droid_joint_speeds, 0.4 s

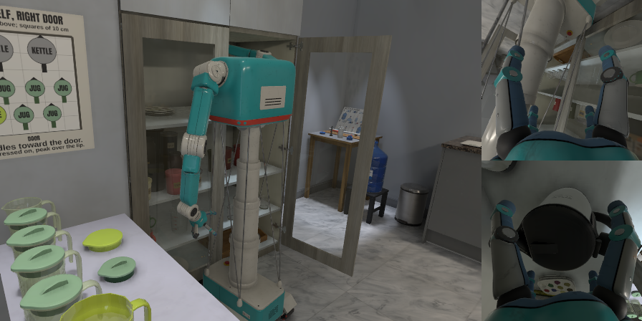R joints 93 57 -73 58 94 -94 -107, 600 -370 1329, 14 -2 -99, -60 80 -10, 126, tips 0 -82 118, 82 0 118, 0 82 118, -81 0 118. L joints -19 31 -48 46 -31 40 -10, 21 281 687, 24 -68 -69, 18 73 -66, 126, tips 0 73 123, 73 0 123, 0 -73 123, -73 0 123. Torso joints 670. Base. Camera -1030 1227 1430, 64 -72 -28, -74 -67 4

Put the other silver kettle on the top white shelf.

[-0.13, 0.54, 0.09, 1.14, -0.28, 0.43, 0.61, 0.00, 0.000, 0.000, 0.000, 0.000, 0.000, 0.000, 0.000, 0.000, 0.000, 0.000, 0.000, 0.000, 0.00, 0.00, 0.00, 0.00, 0.00, 0.00, 0.00, 0.00, 0.000, 0.000, 0.000, 0.000, 0.000, 0.000, 0.000, 0.000, 0.000, 0.000, 0.000, 0.000, 0.000, 0.000, 0.000, 0.000]
